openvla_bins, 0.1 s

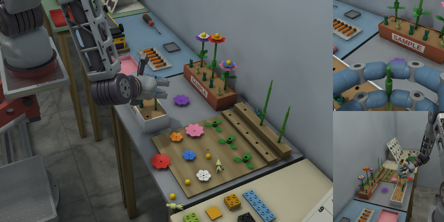R -29 -83 1016, 41 -13 90, 89 29 -36, 0, tips 18 -8 130, 18 5 130, -18 9 131, -18 -9 131. Base. Camera 734, 0 -77 -64

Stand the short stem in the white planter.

128 129 129 128 128 128 1 128 128 128 128 128 128 128 128 128 128 128 128 128 128 128
